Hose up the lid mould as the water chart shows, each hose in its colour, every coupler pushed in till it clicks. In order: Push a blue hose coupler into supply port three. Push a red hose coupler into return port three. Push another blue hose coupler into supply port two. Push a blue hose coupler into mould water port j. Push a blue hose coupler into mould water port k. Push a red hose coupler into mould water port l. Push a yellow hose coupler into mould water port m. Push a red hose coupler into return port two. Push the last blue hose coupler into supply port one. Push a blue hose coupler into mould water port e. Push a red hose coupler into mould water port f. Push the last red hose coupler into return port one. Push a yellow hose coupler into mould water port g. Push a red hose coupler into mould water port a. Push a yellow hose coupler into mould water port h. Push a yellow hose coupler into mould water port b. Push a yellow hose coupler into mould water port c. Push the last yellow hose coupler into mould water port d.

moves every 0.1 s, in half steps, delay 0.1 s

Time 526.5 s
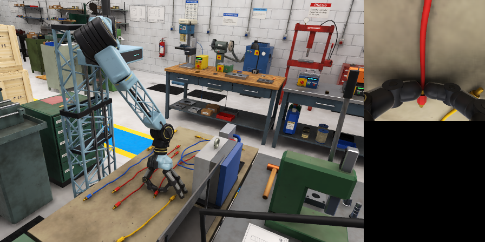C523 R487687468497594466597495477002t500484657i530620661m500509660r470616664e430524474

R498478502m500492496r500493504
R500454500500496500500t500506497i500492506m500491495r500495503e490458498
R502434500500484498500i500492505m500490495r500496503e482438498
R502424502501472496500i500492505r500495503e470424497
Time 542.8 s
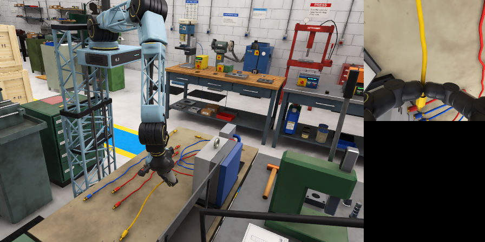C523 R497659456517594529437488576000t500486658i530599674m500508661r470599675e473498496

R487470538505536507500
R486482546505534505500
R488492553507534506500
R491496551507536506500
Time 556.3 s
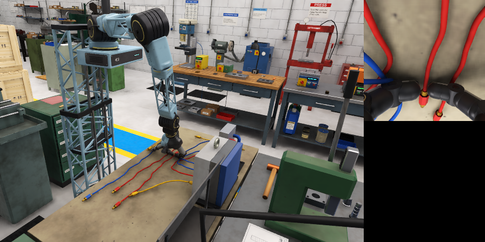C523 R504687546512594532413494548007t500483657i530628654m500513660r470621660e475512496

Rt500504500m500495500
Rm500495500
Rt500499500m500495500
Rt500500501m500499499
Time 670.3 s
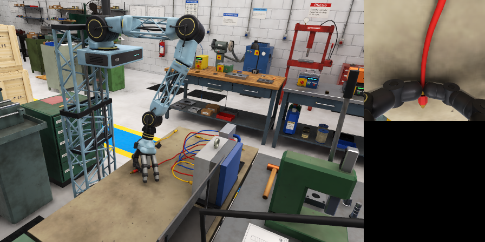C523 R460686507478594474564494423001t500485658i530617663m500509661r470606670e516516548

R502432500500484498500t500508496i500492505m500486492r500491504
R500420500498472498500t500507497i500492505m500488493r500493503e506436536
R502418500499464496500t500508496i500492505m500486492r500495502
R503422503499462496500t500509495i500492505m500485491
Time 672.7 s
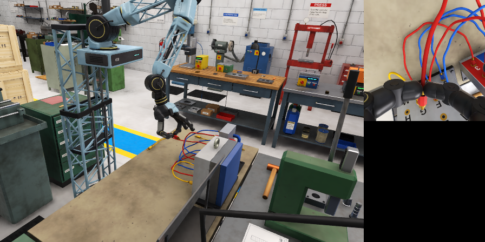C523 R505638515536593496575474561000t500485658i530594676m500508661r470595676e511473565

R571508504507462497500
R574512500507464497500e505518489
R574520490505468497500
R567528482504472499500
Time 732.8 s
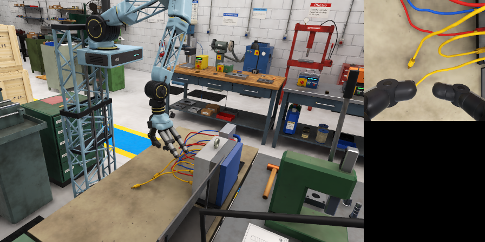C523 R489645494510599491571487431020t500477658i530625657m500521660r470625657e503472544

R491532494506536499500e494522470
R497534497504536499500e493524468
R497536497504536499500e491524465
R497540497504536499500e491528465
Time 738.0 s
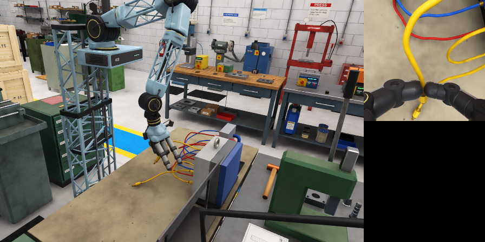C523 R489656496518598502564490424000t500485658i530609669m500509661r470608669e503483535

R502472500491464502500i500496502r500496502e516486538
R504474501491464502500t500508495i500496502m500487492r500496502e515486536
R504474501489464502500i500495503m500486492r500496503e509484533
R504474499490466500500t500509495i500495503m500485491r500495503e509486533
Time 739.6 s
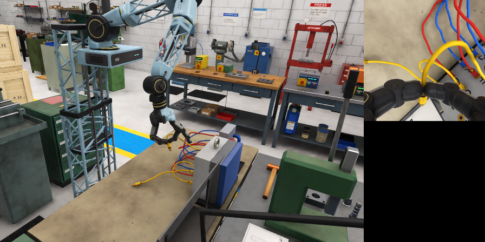C523 R498637496524597494594478526000t500486658i530596676m500509661r470595675e511476559

R523500499493466492500e509520506
R523502497494464490500
R525504497496464491500
R526506495496466491500
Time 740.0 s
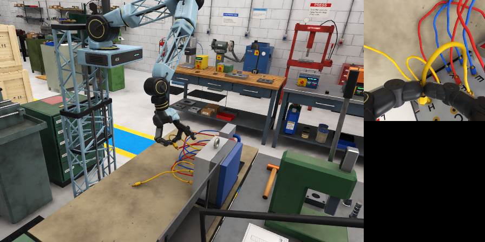C523 R503637495531595497582475551000t500486658i530596676m500509661r470595675e513480560

R524508493496466489500
R526508494496464489500
R526510492498464489500e504530482
R525514487498466489500e503534478
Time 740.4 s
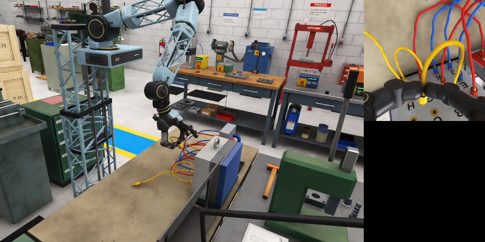C523 R509639494537593504563472572000t500486658i530596676m500509661r470595675e513484556

R528520486498468489500
R531522482500472492500
R533526483501482496500
R531524482500494498500
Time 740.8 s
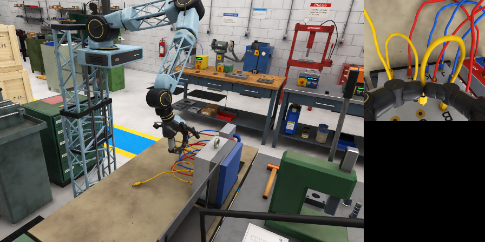C523 R516643491541590513542469586000t500486658i530596676m500509661r470595675e513492551

R521514490
R507504497
hold
hold
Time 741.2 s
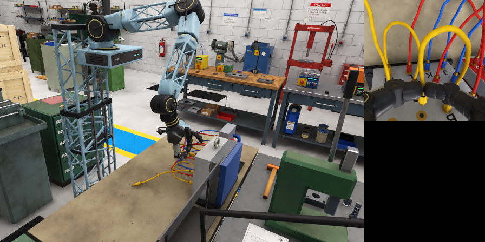C523 R520646489541590514539469587000t500486658i530596676m500509661r470595675e514496549

R500498500495512495500
R498496500494520490500
R496496501495514493500
hold
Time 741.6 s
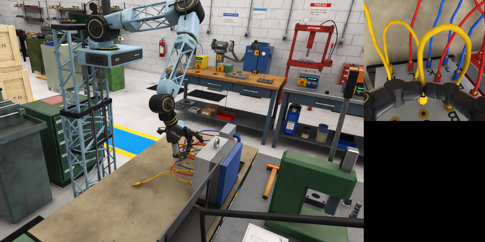C523 R520646489545589509545469584000t500486658i530596676m500508661r470595675e513494550

hold
R500500500
hold
R507498497498502498500
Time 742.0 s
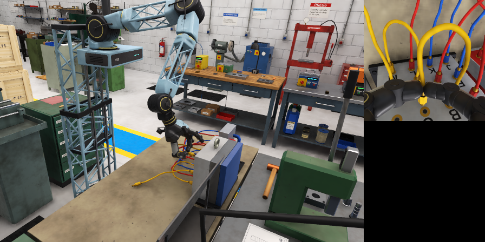C523 R520646489546588507546469583000t500486658i530596676m500508661r470595675e513494550

R517496498499504496500
R521496498497502495500
R519496496497502495500
R515498495
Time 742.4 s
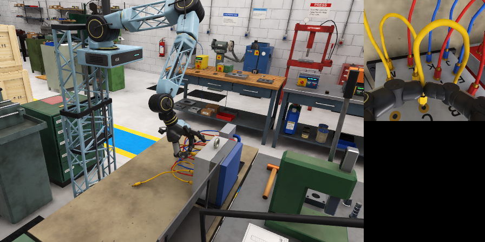C523 R523645488548587505546469583000t500486658i530596676m500508661r470595675e513493550

R509502496
R507504497
R507502497
R507500497
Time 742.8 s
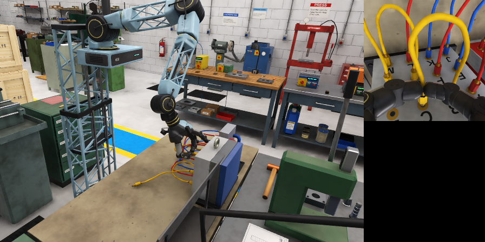C523 R525646487549587504546469583000t500486658i530596676m500508661r470595675e513494550

R507502497
R507502495
R507498495
hold
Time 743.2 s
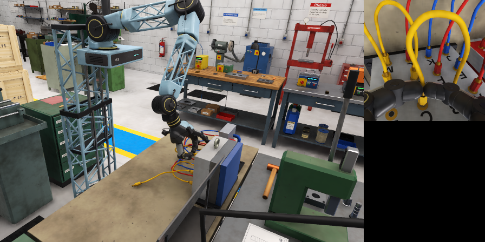C523 R526646487549587504547469583000t500486658i530596676m500508660r470595675e513494550

hold
hold
R507500495500496498500
R510498494500492498500
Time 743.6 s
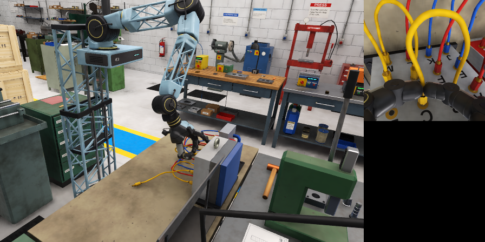C523 R527646487550587505546469583000t500486658i530596676m500508660r470595675e513494550

R512498494500490500500
R512498494500490500500
R516496493500490500500
R518496492500492500500e502508500
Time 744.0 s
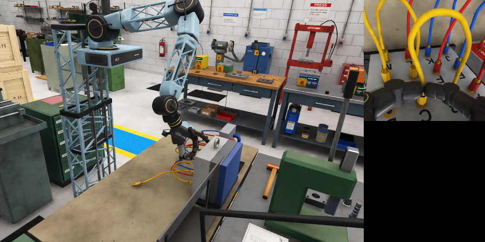C523 R527646486549587508540469586000t500486658i530596676m500508660r470595675e513495549

R521498490e505508507
R525498489e502504502
R529498488
R525498489
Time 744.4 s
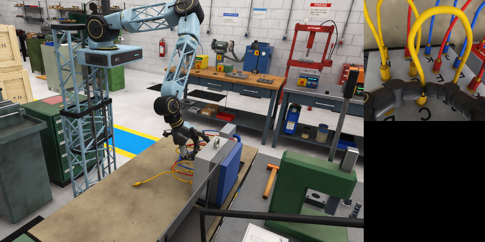C523 R529646485548587510538469587000t500486658i530596676m500509660r470595675e513496549

hold
hold
R514498493
R505498497i500499500r500500501
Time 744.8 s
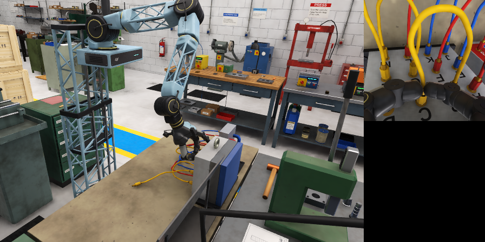C523 R529646485548587509539469587000t500486658i530596676m500509660r470595675e513496549

R502498498t500505496i500507497m500491494r500507497
Rt500498499i500517491m500503498r500519490
Rt500492499i500527483m500511499r500526483
Rt500492500m500512500r500522485
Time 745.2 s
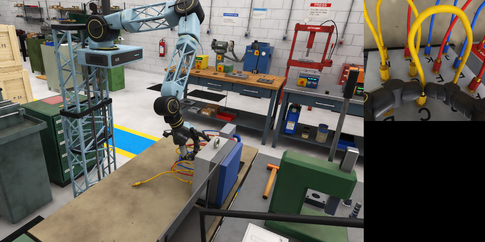C523 R529646485549587509538469587002t500484658i530606671m500510659r470607670e513496549

Rt500491501i500514489m500511501r500514489
Rm500505501r500506495
Rt500494501i500503497m500501500
R498496500t500499500
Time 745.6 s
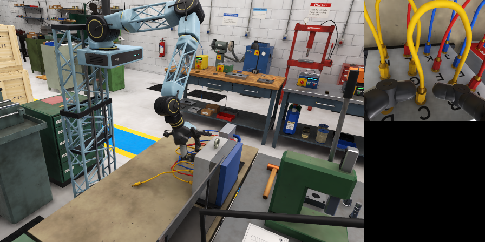C523 R529645485549587509538469587022t500476658i530624658m500521660r470624657e513496549

R488474506t500501500
R477452511500502500500t500502500i500503497
R465452511500516502500
R456466506499530504500
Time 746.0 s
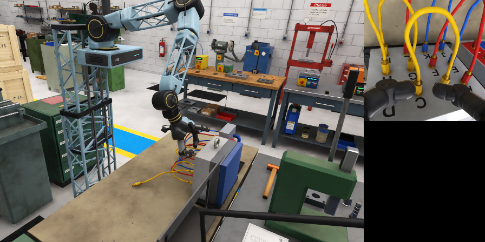C523 R526639486549587508540469586021t500476658i530622660m500521660r470625657e513491550

R454482502499536506500
R455492498500536508500e502482521
R456500494500536508500
R460502495500536508500
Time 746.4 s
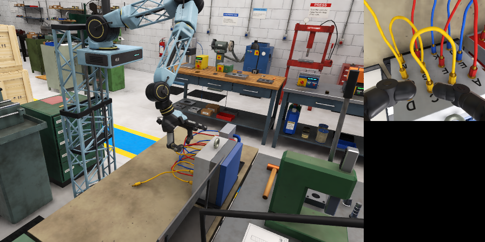C523 R516635486546589495563472572021t500477658i530622659m500521660r470625657e512483554

R462504496500536508500
R464504496501536506500
R464506496501536506500
R464506494501536506500
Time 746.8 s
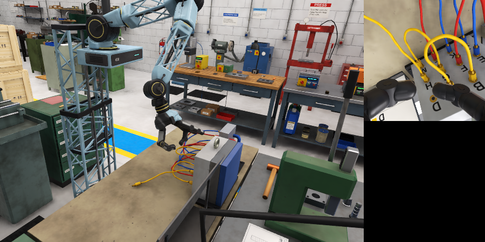C523 R507636485539591484582474552021t500477658i530622659m500521660r470625657e512481556

R466508495503536507500
R468508495503536507500
R466508495503538507500e498492502
R466506495503538507500e496492499
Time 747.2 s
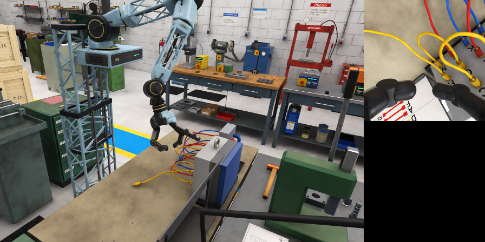C523 R500638484529593476594477526021t500477658i530622659m500521660r470625657e511479556

R468508495505536507500e492488490
R470508495505536505500
R469508493505536505500
R468510495505536505500
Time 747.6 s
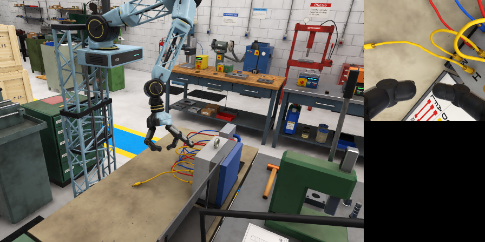C523 R492640482518594473598480498021t500477658i530622659m500521660r470625657e509477554

R470510495505536505500
R470510495505536503500
R471512493505536503500
R468512495505536503500
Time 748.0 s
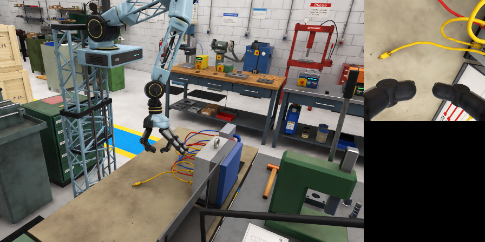C523 R485642481508596472594483470021t500477658i530622659m500521660r470625657e505473547

R468514495507536504500
R470516495508536502500
R471518493506536501500
R470520495506536501500
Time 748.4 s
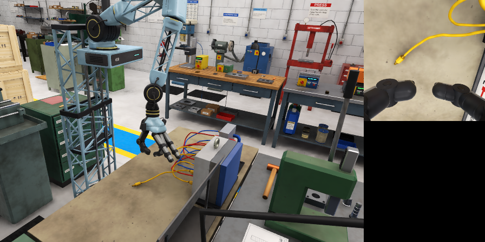C523 R478646480499597476582487445021t500477658i530622659m500521660r470625657e498471535

R474524496506536499500
R477528495506536499500
R479534495508536500500
R482538496509536498500
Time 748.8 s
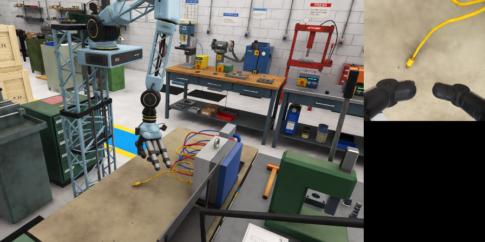C523 R472652479493598481564490423021t500477658i530622659m500521660r470625657e489472523

R488542497507536497500
R492546498505536497500
R494552501505530497500
R496552499504522499500
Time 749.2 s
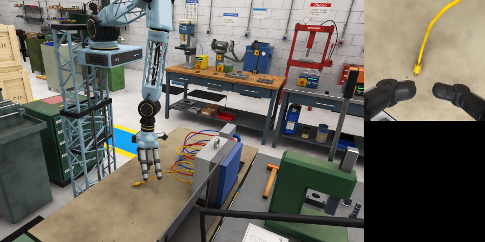C523 R470662479491599488540493409021t500477658i530622659m500521660r470625657e481479510

R496534499502512498500
R500510500
R500498500
hold
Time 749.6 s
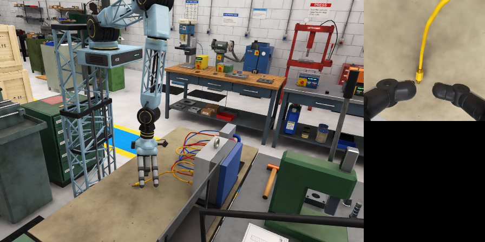C523 R469667479491599490533494406021t500477658i530622659m500521660r470625657e479485505

hold
hold
R492528500500502500500
R484556500
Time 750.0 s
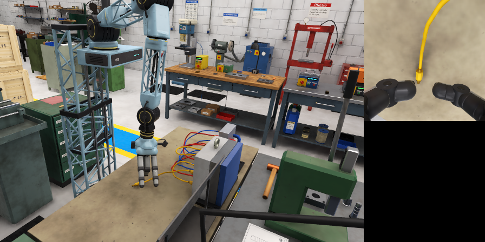C523 R469668479491599490533494406021t500477658i530622659m500521660r470625657e479485505

R487566501500502498500
R495558503500504498500
R502544502
R505532503
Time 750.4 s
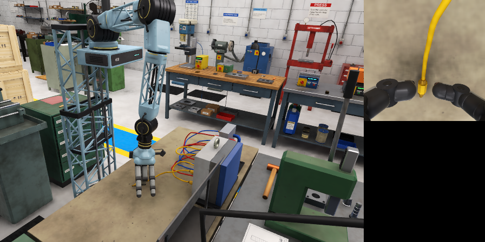C523 R467681479491599491530494405021t500477658i530622659m500521660r470625657e480498502

R506518501
hold
hold
hold
